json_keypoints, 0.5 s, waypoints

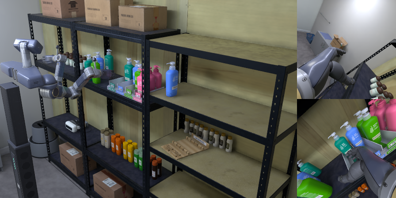R 568 -208 465, 57 76 -33, 79 -61 -4, 77, tips 15 1 124, 21 93 126, 4 92 126, -13 94 122, -27 91 108. L 422 478 488, 49 84 -22, 87 -50 0, 96, tips 13 5 124, 22 -110 122, 4 -114 124, -13 -113 120, -29 -106 101. Base. Camera -718 -2113 1139, 62 69 -37, 74 -67 0
{"right": {"points": [499.8, -299.0, 504.7, 529.7, -178.8, 467.6, 606.0, -237.8, 463.3], "thumb": [14.8, 0.9, 124.4], "index": [20.7, 92.8, 125.8], "middle": [4.0, 92.3, 125.6], "ring": [-12.6, 93.7, 121.8], "little": [-27.2, 91.1, 108.5]}, "left": {"points": [363.7, 377.0, 514.4, 472.5, 449.2, 487.7, 372.0, 507.2, 487.5], "thumb": [12.6, 4.6, 124.1], "index": [21.9, -110.4, 122.4], "middle": [4.3, -113.6, 124.2], "ring": [-12.9, -112.9, 120.0], "little": [-28.8, -106.3, 101.0]}, "base": [0.0, 0.0, 0.000]}

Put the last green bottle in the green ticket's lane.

{"right": {"points": [599.3, -142.2, 481.8, 563.8, -20.4, 455.6, 661.1, -31.4, 455.1], "thumb": [14.9, 0.5, 124.8], "index": [20.7, 93.0, 125.8], "middle": [3.9, 92.5, 125.7], "ring": [-12.6, 93.5, 121.9], "little": [-28.0, 94.5, 106.9]}, "left": {"points": [363.9, 377.1, 514.2, 472.7, 449.3, 487.6, 372.2, 507.3, 487.3], "thumb": [12.6, 4.7, 124.0], "index": [22.0, -112.9, 121.4], "middle": [4.4, -113.6, 124.1], "ring": [-12.8, -113.1, 119.6], "little": [-29.1, -107.9, 100.6]}}
